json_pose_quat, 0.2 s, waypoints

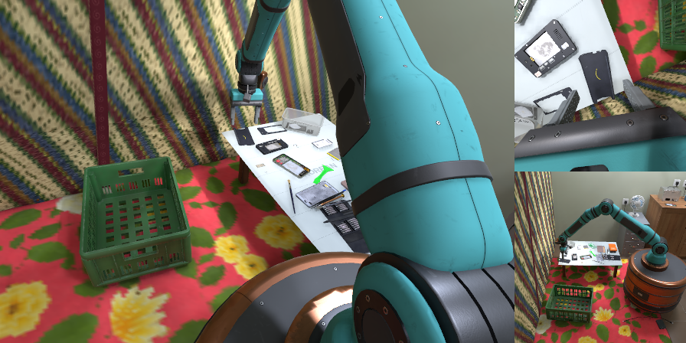R 938 -267 328, 0 1 -100, 25 97 1, 80. Camera 41 234 903, 66 -43 -62, -48 -87 10
{"arm": {"position": [0.938, -0.267, 0.328], "rotation": [0.001, -0.125, -0.992, -0.004], "gripper": 0.080}}

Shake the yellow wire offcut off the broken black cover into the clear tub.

{"arm": {"position": [0.940, -0.269, 0.311], "rotation": [-0.002, -0.125, -0.992, -0.002]}}
